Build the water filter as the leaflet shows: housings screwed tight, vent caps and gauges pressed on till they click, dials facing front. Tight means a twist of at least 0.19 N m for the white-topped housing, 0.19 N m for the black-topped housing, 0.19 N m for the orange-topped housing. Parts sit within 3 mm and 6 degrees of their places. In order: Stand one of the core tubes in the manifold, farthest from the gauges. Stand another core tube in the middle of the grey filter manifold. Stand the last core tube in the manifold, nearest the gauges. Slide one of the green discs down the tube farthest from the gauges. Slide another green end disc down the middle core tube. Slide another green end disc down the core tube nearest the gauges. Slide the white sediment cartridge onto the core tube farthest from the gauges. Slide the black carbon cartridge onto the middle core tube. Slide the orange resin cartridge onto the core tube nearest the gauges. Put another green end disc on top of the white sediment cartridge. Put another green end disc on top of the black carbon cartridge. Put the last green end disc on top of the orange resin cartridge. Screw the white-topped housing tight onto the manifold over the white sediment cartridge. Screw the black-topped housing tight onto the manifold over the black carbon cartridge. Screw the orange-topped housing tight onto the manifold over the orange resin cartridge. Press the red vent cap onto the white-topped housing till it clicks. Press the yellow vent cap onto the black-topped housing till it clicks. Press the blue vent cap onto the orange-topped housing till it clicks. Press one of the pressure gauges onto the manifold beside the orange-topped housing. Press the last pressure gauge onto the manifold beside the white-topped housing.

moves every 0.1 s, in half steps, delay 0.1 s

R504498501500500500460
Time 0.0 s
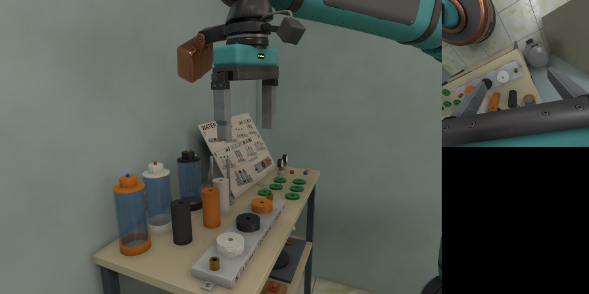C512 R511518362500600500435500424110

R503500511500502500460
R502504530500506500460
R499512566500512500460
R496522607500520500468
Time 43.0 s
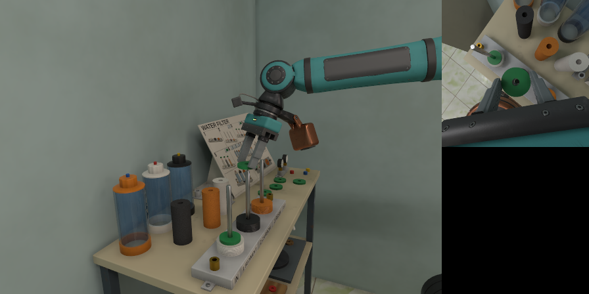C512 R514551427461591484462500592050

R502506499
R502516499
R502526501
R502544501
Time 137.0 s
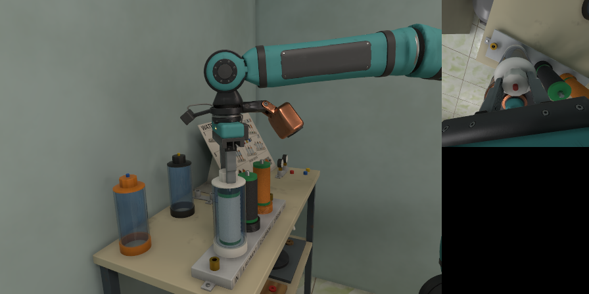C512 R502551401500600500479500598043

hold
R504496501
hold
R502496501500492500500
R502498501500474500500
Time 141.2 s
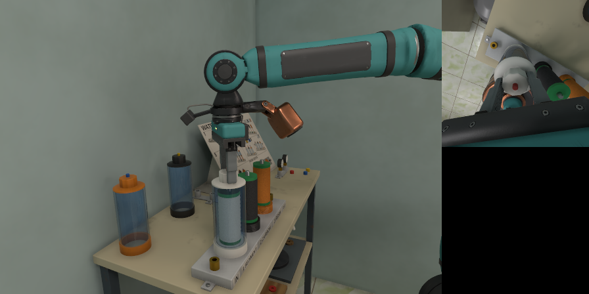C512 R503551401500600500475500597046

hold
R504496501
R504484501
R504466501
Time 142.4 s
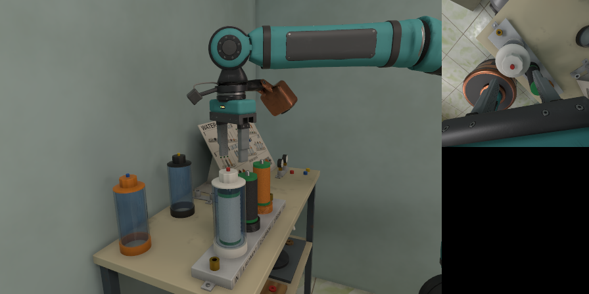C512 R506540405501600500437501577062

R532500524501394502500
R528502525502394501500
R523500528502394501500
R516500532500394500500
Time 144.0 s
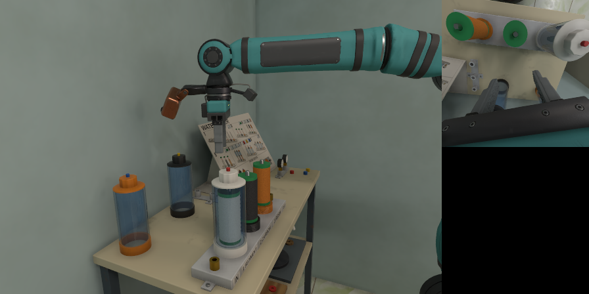C512 R497541435500600500496500400062

R407502589500394500500
R405502589499394502500
R408502587499396502500
R410502586499398502500
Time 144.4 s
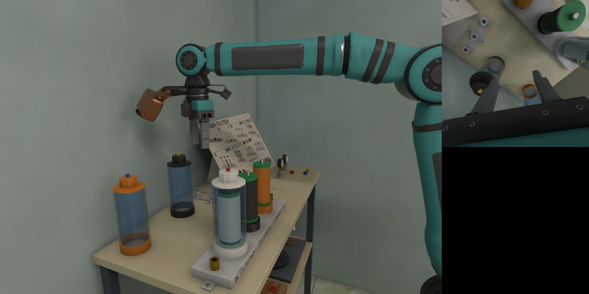C512 R481542449500600500553500415062

R421506577500410500500
R435514564500426500500
R457522541502450501500
R478528525502472501500
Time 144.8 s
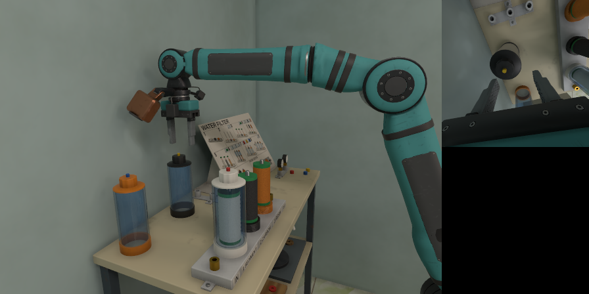C512 R466544463500600500591499458062

R493522510
R499514504500496500500
hold
R502500501
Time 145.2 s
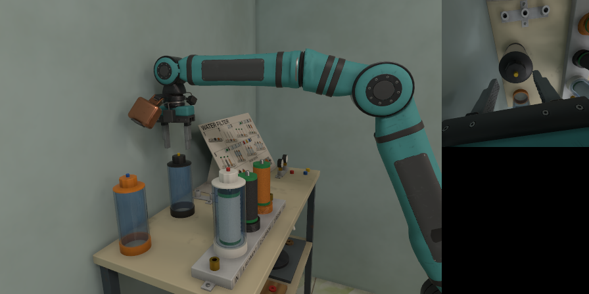C512 R464547465500600500594500465062

hold
hold
R504508499
R504520499
R506536500
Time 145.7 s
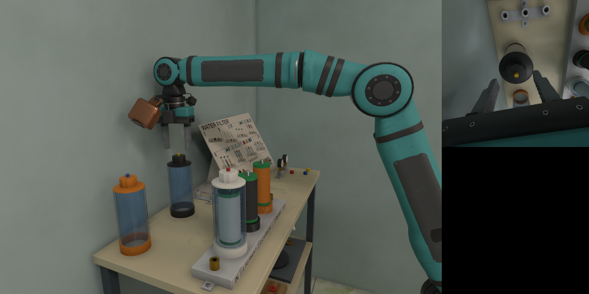C512 R464548465500600500594500465062

R506542500
R506540502
R504532501
R504520501
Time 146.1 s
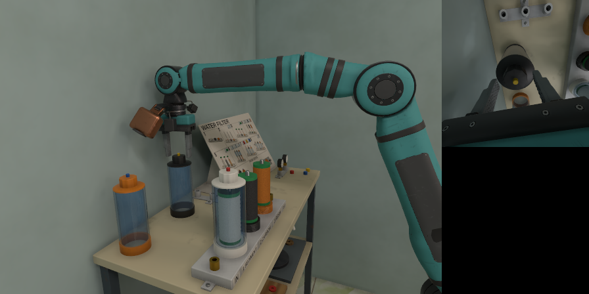C512 R465555465500600500594500465062

R504508499499500502460
R504500499499500502460
R502498499500500500460
R502498501500500500490
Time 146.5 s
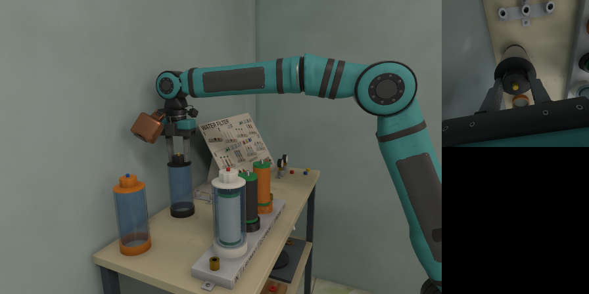C512 R465557465500600500594500465043

R502494501500500500490
R502480501499500502490
R504460499
R512424493500494500500
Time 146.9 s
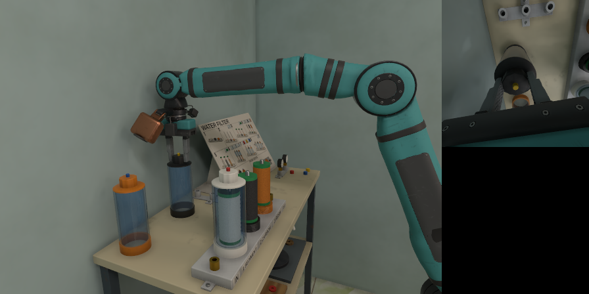C512 R465557465500600500594500465042

R523394486500488500500
R540372472500476500500
R556366460500464500500
R574370447500452500500
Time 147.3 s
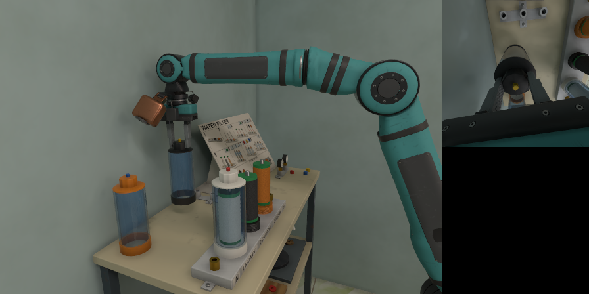C512 R467543463500600500596500471042

R587380438500444500500
R598392431500438500500
R604400424500434500500
R609408421500430500500
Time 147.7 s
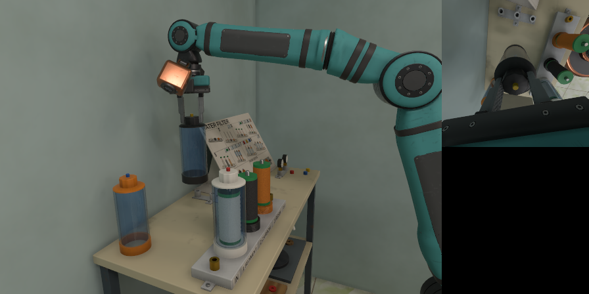C512 R480523454500600500600500500042

R611412420500428500500
R611414420500428500500
R609418420500430500500
R601430426500436500500
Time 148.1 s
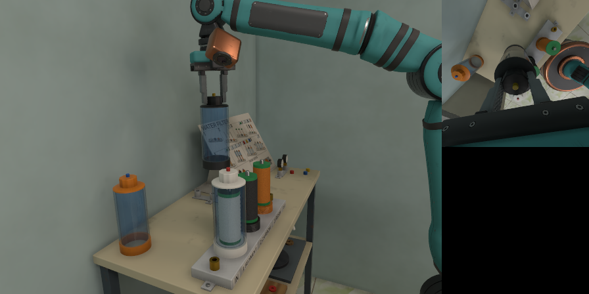C512 R497509441500600500592500539042

R590448435500442500500
R571484450500454500500
R552518465498466499500
R531534478
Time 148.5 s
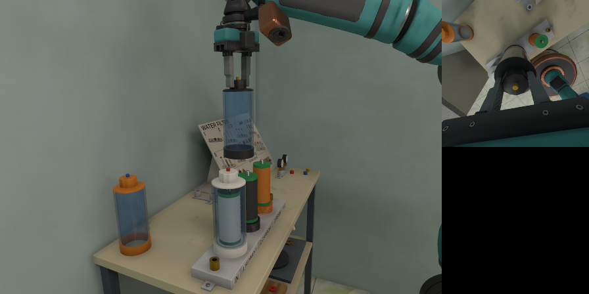C512 R512501430500600500574500567042

R518536489
R508522494500496500500
R504510499
hold
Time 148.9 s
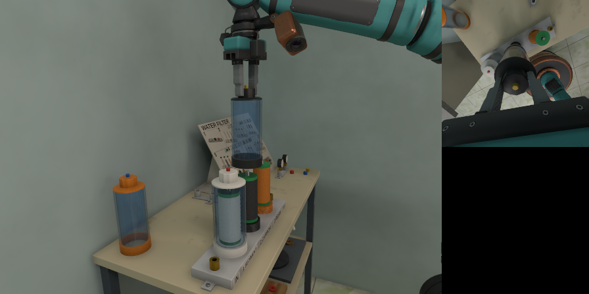C512 R515506427500600500568500573042

hold
R504500501
R504506501
R504520501
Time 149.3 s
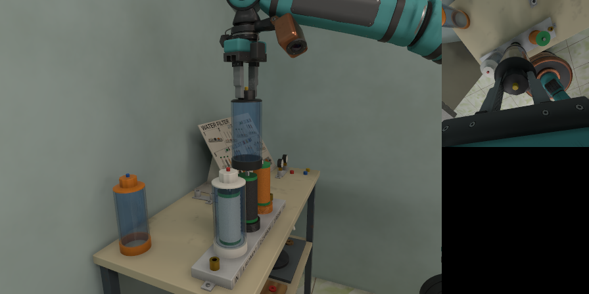C512 R515507427500600500567500574042

R504534501
R504554501
R504572501
R504592499
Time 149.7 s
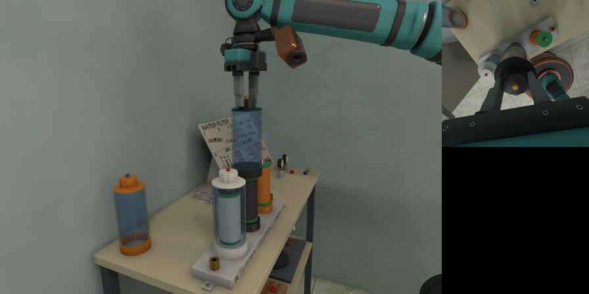C512 R516514427500600500567500574042

R502604499
R502608499
R504602499
R504584499
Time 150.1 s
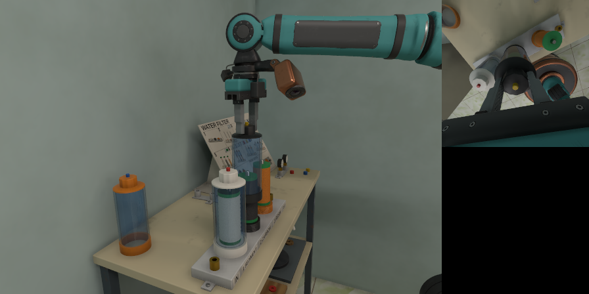C512 R515531427500600500567500574042

R504560499
R504532501
R502512501
hold
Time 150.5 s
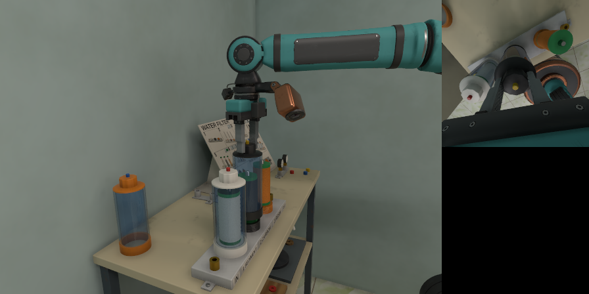C512 R516541427500600500567500574042

hold
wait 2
R504500499
R504506499
R504514499
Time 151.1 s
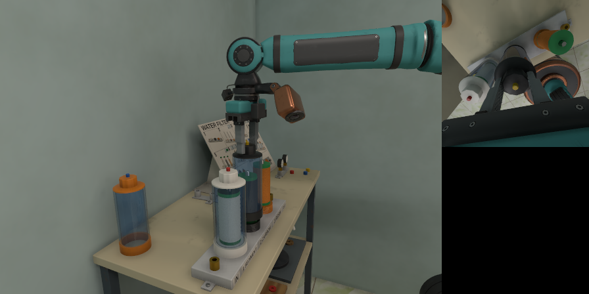C512 R516542427500600500567500574042

R502522499
R502526499
R502526499
R502516501
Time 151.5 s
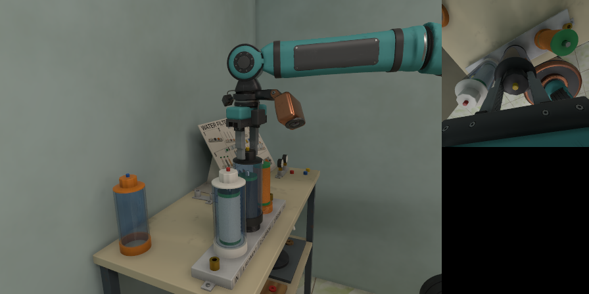C512 R516546427500600500567500574042

R502508501
hold
hold
R504500501500522500500
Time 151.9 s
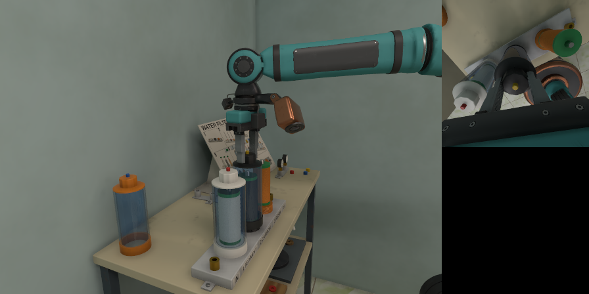C512 R516548427500600500567500574042

R504500499500546500500
R504500499500584500500
R504500499500612500500
R504500499500632500500
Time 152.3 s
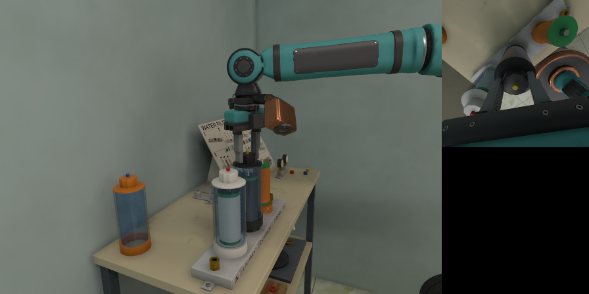C512 R516548427500600500586500551042

R504500499500640500500
R504500499500644500500
R504500499500644500500
R504500499500644500500
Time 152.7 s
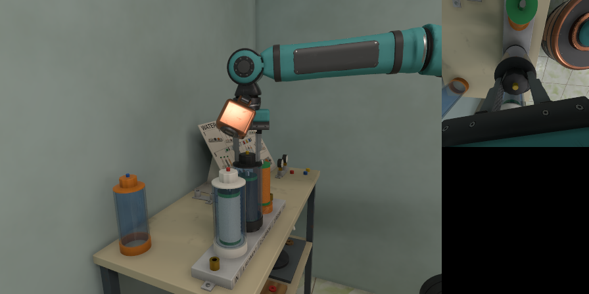C512 R516548427500600500597500476042

R502500499500644500500
R502500499500644500500
R502500499500644500500
R502500499500644500500
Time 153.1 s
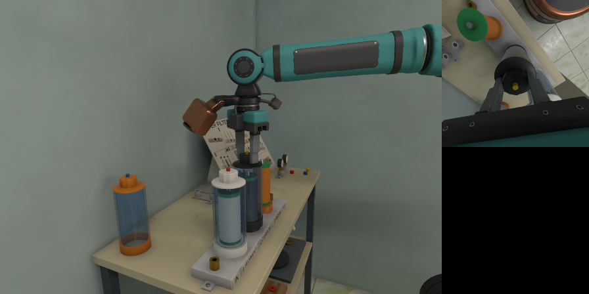C512 R516548427500600500549500413042

R502500499500644500500
R502500499500646500500
R502500499500646500500
R502500499500644500500
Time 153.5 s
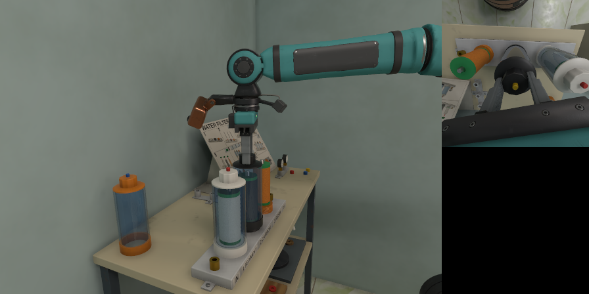C512 R516548427500600500470500405042

R502500499500644500500
R502500499500644500500
R502500499500644500500
R502500501500644500500
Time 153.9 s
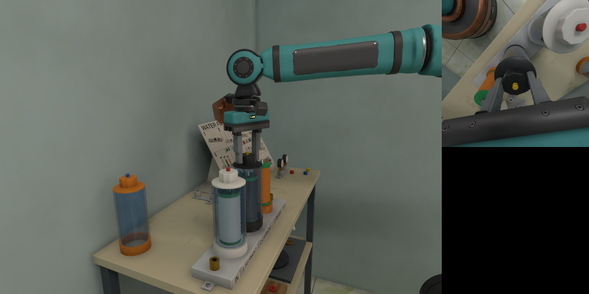C512 R516548427500600500410500457042

R502500501500642500500
R502500501500642500500
R502500501500642500500
R502500501500644500500
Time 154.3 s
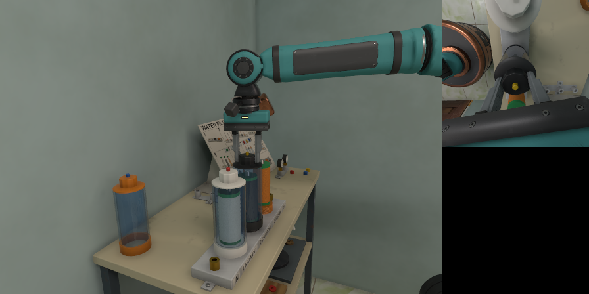C512 R516548427500600500407500536042

R502500501500644500500
R502500501500642500500
R502500501500624500500
R502500501500598500500
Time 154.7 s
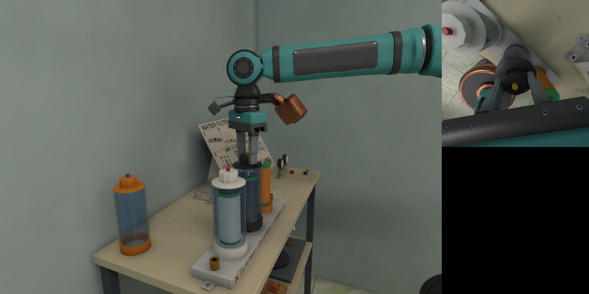C512 R516548427500600500462500592042

R502500501500564500500
hold
hold
hold
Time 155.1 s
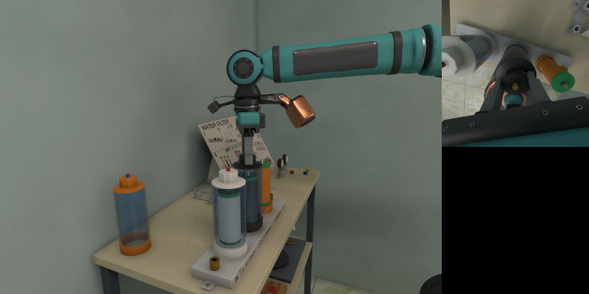C512 R516549427500600500497500600042

hold
hold
R502500501500500500512
hold
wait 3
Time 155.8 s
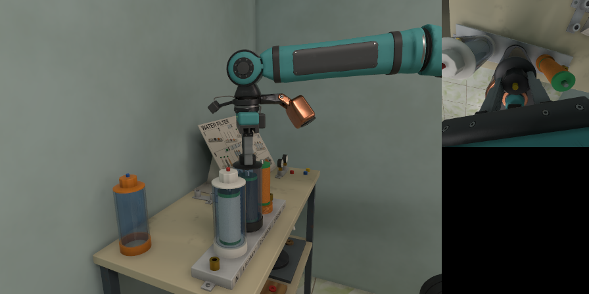C512 R516549427500600500498500600042

hold
R504498499500490500500
R504498499500472500500
R502498499500444500500
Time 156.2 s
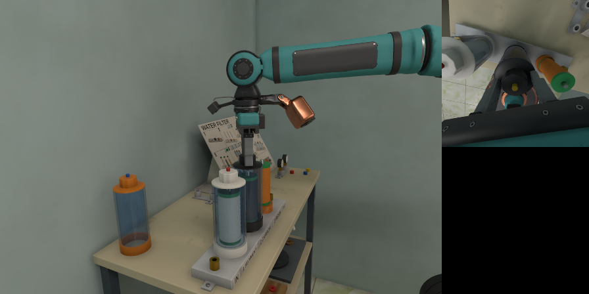C512 R516549427500600500493500600054

R502496499500408500500
R502496499500380500500
R502498499500364500500
R502498499499358502500
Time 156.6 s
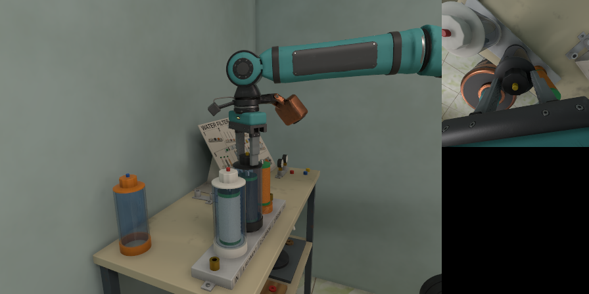C512 R516549427501600500447501585054

R502498499501354502500
R502498501501354502500
R504498501501354502500
R502498501500354500500
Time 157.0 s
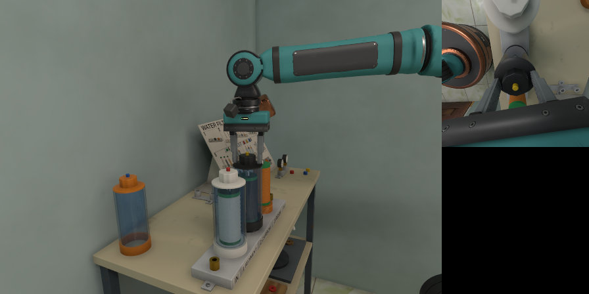C512 R516549427500600500402500518054

R502496499500354500500
R502496499499354502500
R502498499499356502500
R504498501499356502500
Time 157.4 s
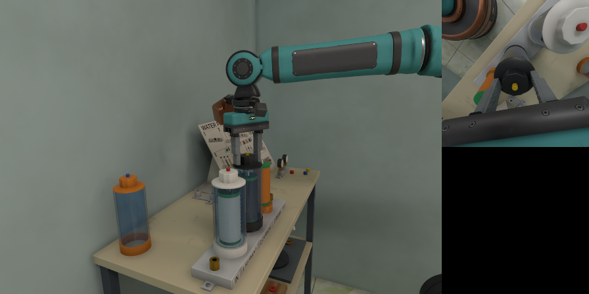C512 R516549427500600500427500432054

R502498501499356502500
R502498501499354502500
R502498501499354502500
R504498501500354500500
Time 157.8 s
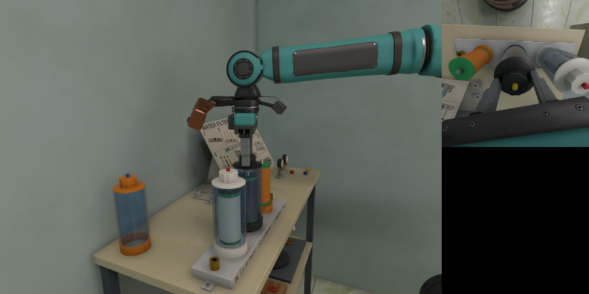C512 R515549427500600500490500401054

R504496499500354500500
R502496499500356500500
R502496499498356499500
R502498501498356499500
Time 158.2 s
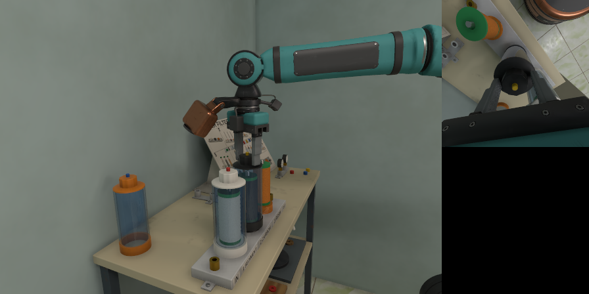C512 R516549427500600501566501425054

R502498501498354499500
R502498501500354500500
R502498501500354500500
R502498501500354500500
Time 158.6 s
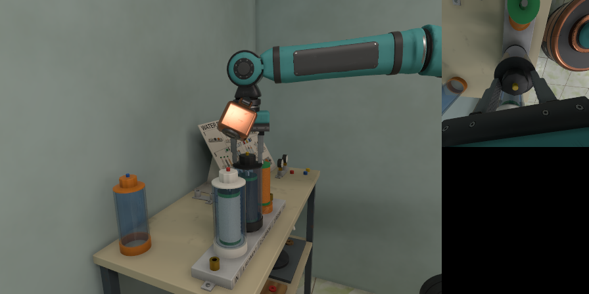C512 R516549427500600500600500498054

R502498501500354500500
R502498499501364498500
R502498499501388498500
R502498499501418498500
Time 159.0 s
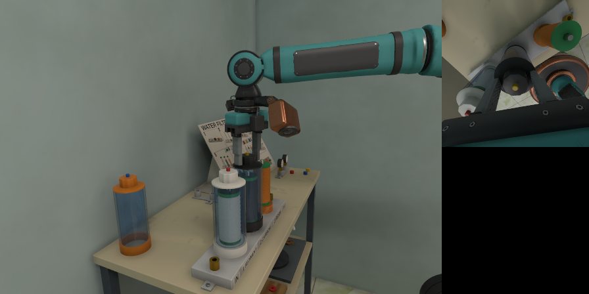C512 R516549427500600500571500571054

R502498501500448500500
R504498501500470500460
R504496501500486500460
R502496499500496500490
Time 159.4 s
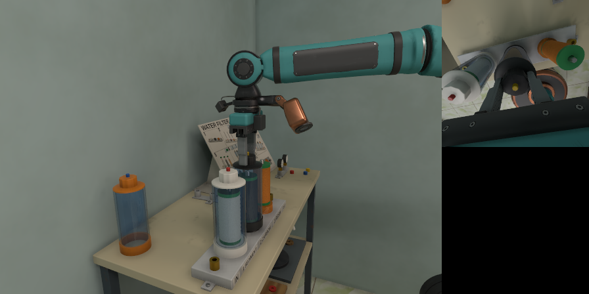C512 R516549427500600500545500589043

R502496499500500500490
R502496499500508500490
R502496499500526500500
R502498499500556500500
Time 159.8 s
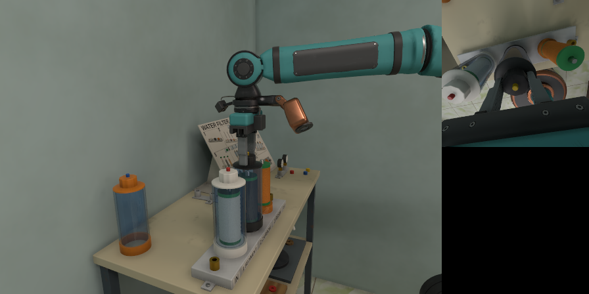C512 R516549427500600500547500588043

R502498499500592500500
R502498499500620500500
R502498499500638500500
R502498499500644500500
